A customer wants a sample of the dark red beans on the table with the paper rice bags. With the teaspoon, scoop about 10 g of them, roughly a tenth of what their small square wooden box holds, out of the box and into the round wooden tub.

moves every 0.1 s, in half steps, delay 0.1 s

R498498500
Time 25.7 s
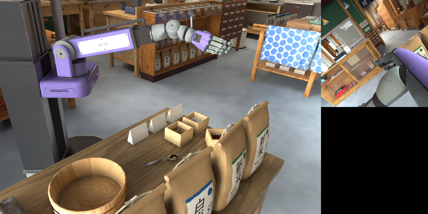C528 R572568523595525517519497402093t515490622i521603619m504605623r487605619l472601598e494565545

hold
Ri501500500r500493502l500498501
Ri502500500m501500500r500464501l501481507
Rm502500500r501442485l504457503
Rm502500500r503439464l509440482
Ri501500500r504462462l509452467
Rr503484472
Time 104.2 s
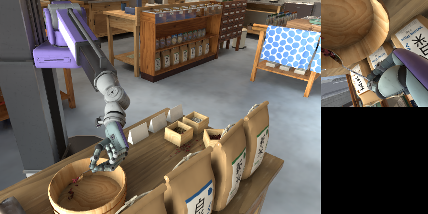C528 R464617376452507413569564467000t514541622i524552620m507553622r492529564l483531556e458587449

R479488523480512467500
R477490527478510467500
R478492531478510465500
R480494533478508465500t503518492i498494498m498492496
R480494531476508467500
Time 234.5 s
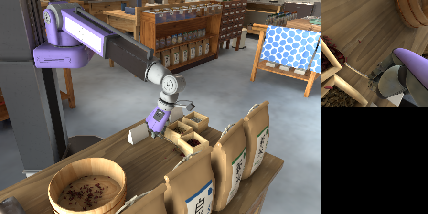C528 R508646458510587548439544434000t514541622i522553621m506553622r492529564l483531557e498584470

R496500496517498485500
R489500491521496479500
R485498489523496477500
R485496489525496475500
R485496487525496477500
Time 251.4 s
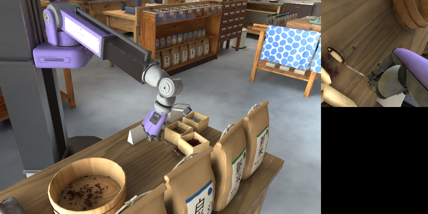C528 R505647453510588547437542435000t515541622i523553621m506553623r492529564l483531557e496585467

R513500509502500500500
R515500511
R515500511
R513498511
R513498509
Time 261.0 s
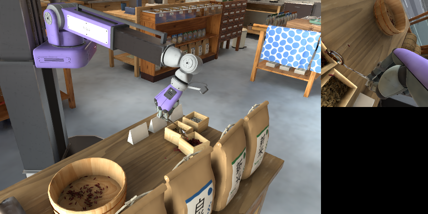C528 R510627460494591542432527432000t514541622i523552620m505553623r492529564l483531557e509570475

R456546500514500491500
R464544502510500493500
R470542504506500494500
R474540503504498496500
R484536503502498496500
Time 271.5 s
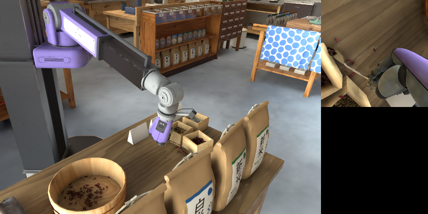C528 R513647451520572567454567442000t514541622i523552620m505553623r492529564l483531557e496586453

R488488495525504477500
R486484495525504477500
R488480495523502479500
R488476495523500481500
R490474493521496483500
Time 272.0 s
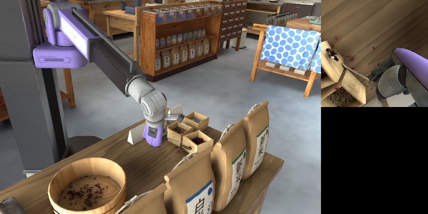C528 R511643450534551579468585459000t514541622i523552620m505553623r492529564l483531557e484588443

R489472489521492485500
R491472486517488487500
R491478486513488489500
R493484490508492494500
hold
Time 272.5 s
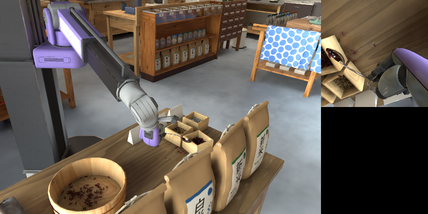C528 R509637448534535587480593470000t514541622i523552620m505553623r492529564l483531557e480588433

R498496500502498500500
R500498502
hold
hold
hold
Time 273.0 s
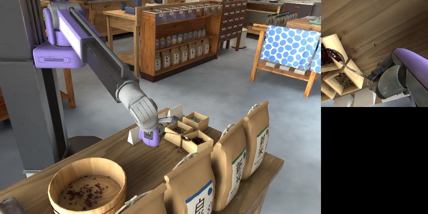C528 R508636447532532589483595473000t514541622i523552620m505553623r492529564l483531557e480588431

hold
R504498508496504500500
R513496515490508503500
R524492529484512505500
R534490538478516509500
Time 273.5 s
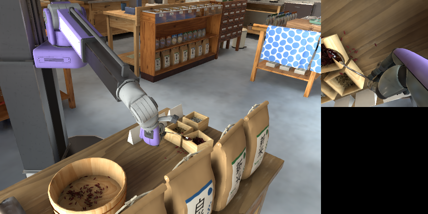C528 R509636448534534588481594471000t514541622i523552620m505553623r492529564l483531557e480587434

R538488544473520512500
R538488544471520516500
R532488538469516522500
R526490529471510526500
R523490525469508528500
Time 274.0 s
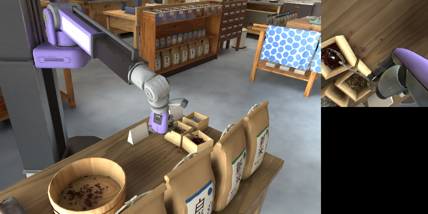C528 R517634456540553575468585457000t514541622i523552620m505553623r492529564l483531557e488579453

R523492523471506528500
R523492523471506528500
R521494523471506528500
R521492523471506528500
R521494523471504528500
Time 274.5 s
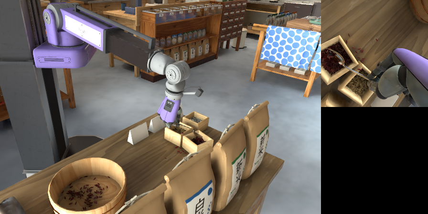C528 R523633461528579554446559441000t514541622i523552620m505553623r492529564l483531557e502573469

R521494519474504529500
R521496519474502531500
R521496517474502531500
R519498515476500531500
R517498513476500531500
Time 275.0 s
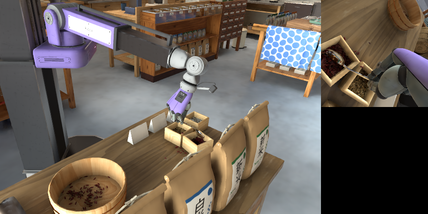C528 R528633465507594533433529432000t514541622i523552620m505553623r492529564l483531557e519574483

R519498513476500533500
R519498515476500533500
R517500513476500531500
R506504506483500521500m500492496
R496508498
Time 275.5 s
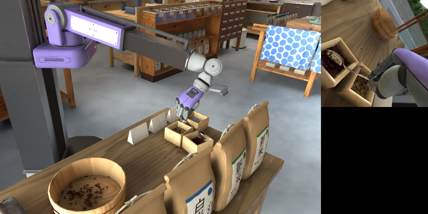C528 R531633467481597514429496429000t514541622i523552620m505554623r492529564l483531557e535580493

R481510489502500496500
R475512483507500490500
R471510482507500488500
R475508483506500492500
R477504485
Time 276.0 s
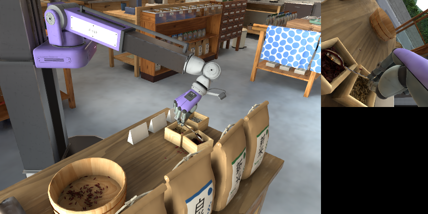C528 R528636465482597514429496430000t514541622i523552620m506554623r492529564l483531557e532582491

R479502485502500498500
R479500487
R479498487500500498500
R481498487
R481498487
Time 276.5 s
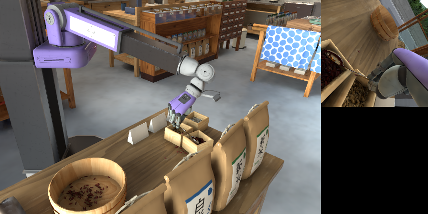C528 R523637462484598515429499429000t514541622i523552620m506554623r492529564l483531557e526582488

R481498489
R481496489
R486494493t505518492i498494497m500490495
R490490495
R494480498504500498500
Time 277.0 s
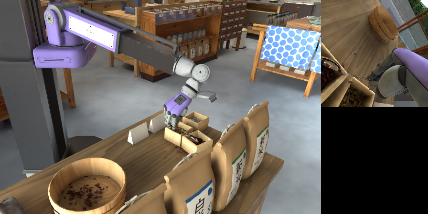C528 R519636459484598515429499429000t513541622i522551620m506555623r492529564l483531557e522582486

R494470498508500496500
R484464495514500491500
R471464488519500487500
R451478479527500481500
R438492471529498476500
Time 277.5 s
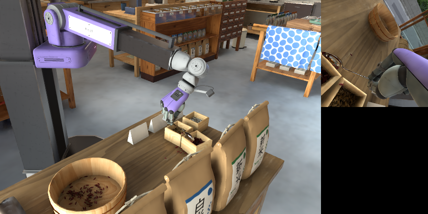C528 R516630458489597523429509430000t514541622i522552620m508554623r492529564l483531557e517575482

R430510468529498474500
R430522470525498477500
R437532475519500483500
R447534483511500487500
R461530488508500492500
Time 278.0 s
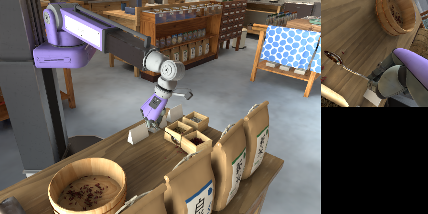C528 R501633452506590544435537434000t514541622i522552620m508553622r492529564l483531557e495573467

R473522491504500494500
R486510497
hold
hold
hold
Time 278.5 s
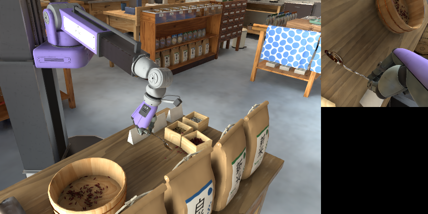C528 R495638450510588547436542435000t514541622i522552620m508553622r492529564l483531557e487577464

hold
R500498500
R498498498500498500500
R496500496502498504500
R491504490504496508500t504519491i500494497
R485508485507494512500
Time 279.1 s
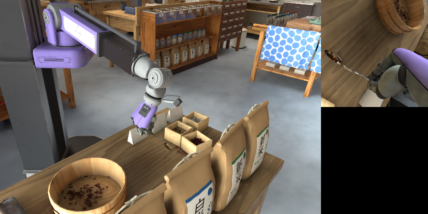C528 R495637450510588547437542435000t514541622i522552620m508553622r492529564l483531557e488577464

R481510481509492516500
R481510481509492518500
R483512483507492516500
R487518489505494512500
R492520494
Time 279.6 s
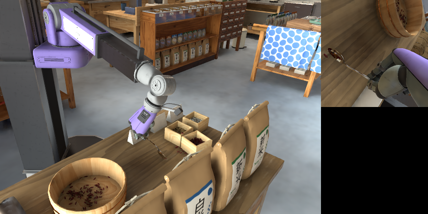C528 R491640445496585553435538434000t515541622i524553621m508553622r492529564l483531557e491581457

R500518500
R504512506500500502500
R509506510
R511502511
R513500511
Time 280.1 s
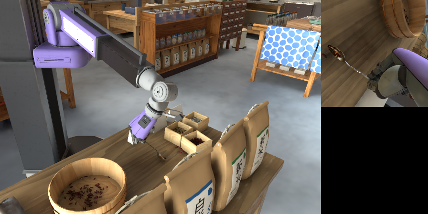C528 R491644445492584554435537434000t515541622i524553621m508553623r492529564l483531557e492585457

R515500511
R515498513
R515498515
R515498515
R517500515
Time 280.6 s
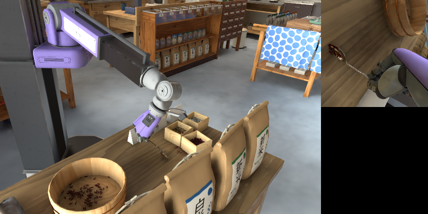C528 R494644448492584554435537434000t515541622i524553621m508553623r492529564l483531557e496585459

R519500517
R519498517t503517492
R521498519
R523498519
R525500519
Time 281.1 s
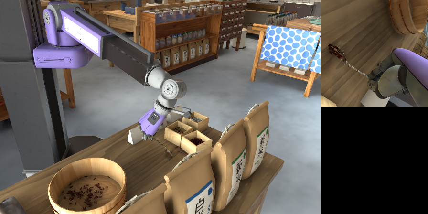C528 R499644452492584554435537434000t515541622i524553621m508553623r492529564l483531557e500585462

R525498517
R525498513
R525498511
R525500509
R522498507
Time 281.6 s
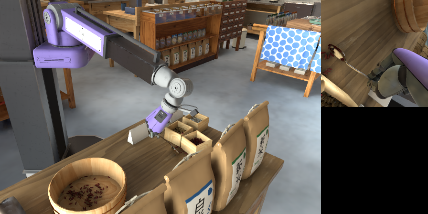C528 R505644456492584554435537433000t515541622i524553621m508553623r492529564l483531557e505585465

R520498507
R516498507
R514500507
R510498507
R508498508
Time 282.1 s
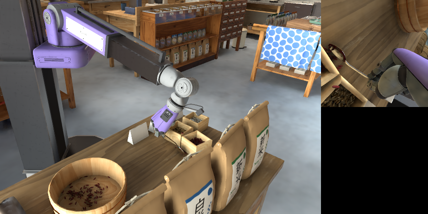C528 R509644457492584554435537434000t515541622i524553621m508553623r492529564l483531557e510585466

R506498506
R506500506
R504500504
R504500504502500498500
R502498500506500496500m498490495
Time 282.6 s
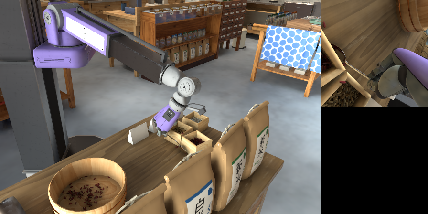C528 R512644459492584554435537434000t516541622i524553621m508553623r492529564l483531557e511585467

R494500492517498487500
R487500483527496481500
R483500479533494478500
R483496479533494478500
R483494479533492480500
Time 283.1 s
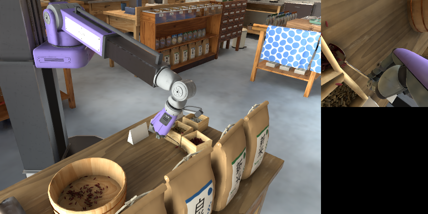C528 R511644457499577564440550438000t516541622i524553621m508553623r492529564l483531557e506585459

R485492479531492480500
R487490481529494478500
R485490487527500477500
R486490497523508475500
R488490507521516473500
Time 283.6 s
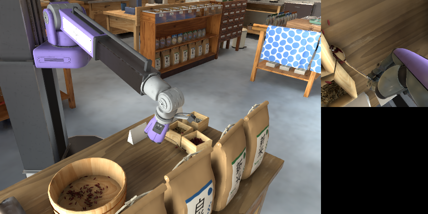C528 R508642453506557582454574451000t516541622i524554621m508553622r492529564l483531557e496586444

R488488509519518473500
R488484505519514477500
R490478495517502483500
R491476488515492487500
R495478488512490491500
